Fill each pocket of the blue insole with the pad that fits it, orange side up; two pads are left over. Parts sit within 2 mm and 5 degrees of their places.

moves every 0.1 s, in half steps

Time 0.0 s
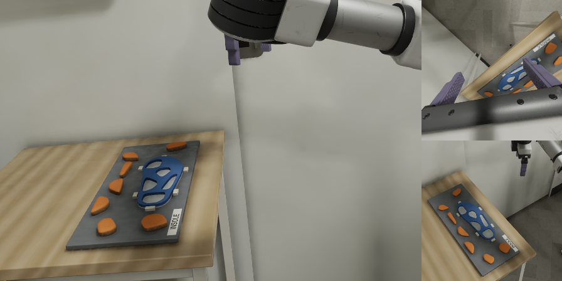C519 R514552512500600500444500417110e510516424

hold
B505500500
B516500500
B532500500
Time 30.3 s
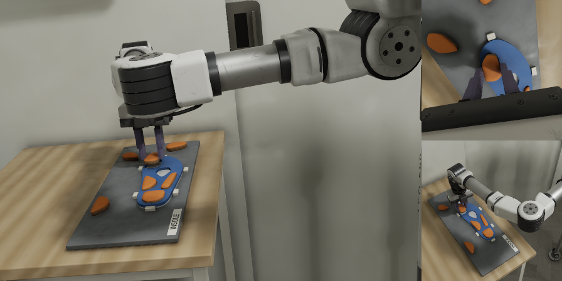C519 R454610543500600500599500484032e472546454

R502510499500498500500
R500510500
R498512501
R500512500
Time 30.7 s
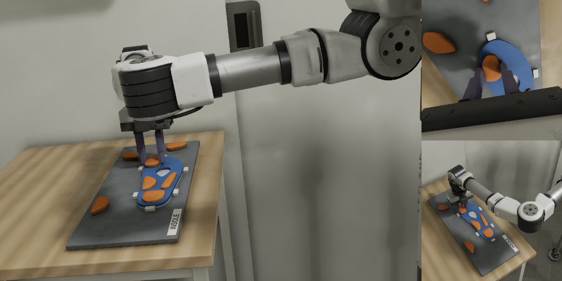C519 R454612542500600500599500485032e472548454

hold
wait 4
R500500500500500500510
R500500500500500500506
hold
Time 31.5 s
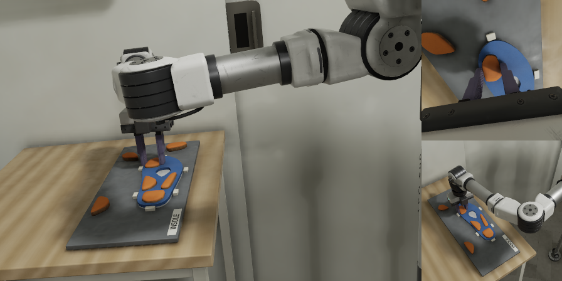C519 R454613542500600500599500485036e472548454

hold
R500498500
R500486500
R497472505500496500500
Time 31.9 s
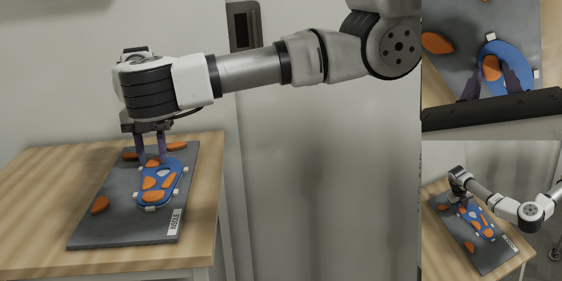C519 R454613542500600500599500485038e472547454

R482470522500476500500
R463476543500452500509
R446490561500428500500
R437502571500416500500
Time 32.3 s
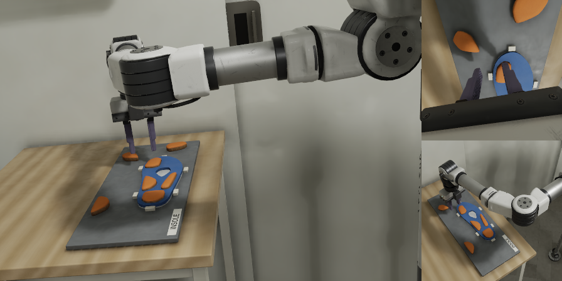C519 R449607549500600500599500511038e471545464

R445514562501428502500
R459520545501448502500
R478514523501472502500
R492504506501490502500
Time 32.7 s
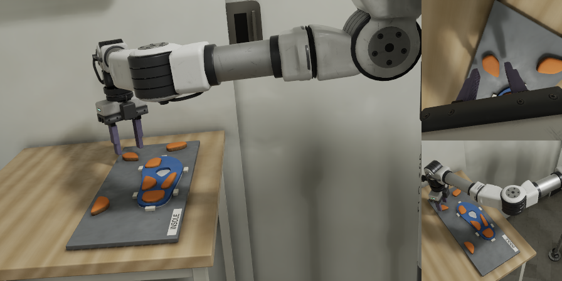C519 R438610561500600499583500556047e472546478

R498500501
hold
R500502500
R502510499
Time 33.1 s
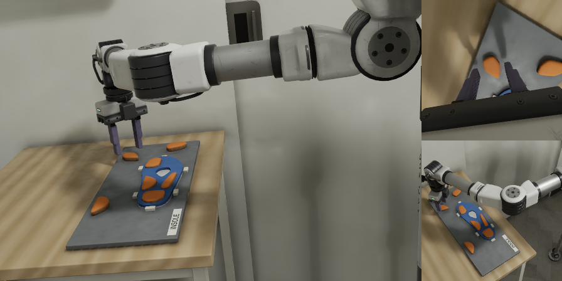C519 R438611561500600500582500557047e472546478

R502518499
R500518500
R500514500500500500478
R500508500
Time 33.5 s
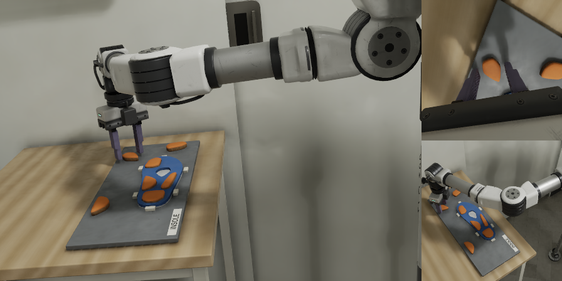C519 R438614561500600500582500557047e472548477

hold
hold
hold
hold
R500498500
